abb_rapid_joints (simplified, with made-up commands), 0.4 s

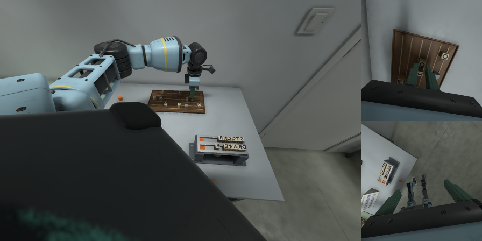R joints 147 35 -74 102 -58 115 -102, 402 -158 394, 0 0 -100, 0 -100 0, 110. L joints 112 58 -88 82 87 -86 -18, 561 416 55, 0 0 -100, -69 -73 0, 19. Torso joints 383. Base. Head 50 51. Camera 172 58 479, 41 48 -78, 76 -65 0
T_ROB_R: MoveAbsJ [147.2,34.9,-73.7,101.8,-57.7,114.7,-102.4], v10, fine, tool0;
T_ROB_R: g_MoveTo 110.0;
T_ROB_L: MoveAbsJ [111.5,57.5,-87.9,82.2,86.6,-85.8,-18.5], v10, fine, tool0;
T_ROB_L: g_MoveTo 18.7;
Set_torso [382.6];
Set_base [0.0,0.0,0.0];
Set_head [49.6,51.2];

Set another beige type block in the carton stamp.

T_ROB_L: g_MoveTo 27.4;
Set_base [-0.1,0.1,0.0];
Set_head [49.5,51.1];
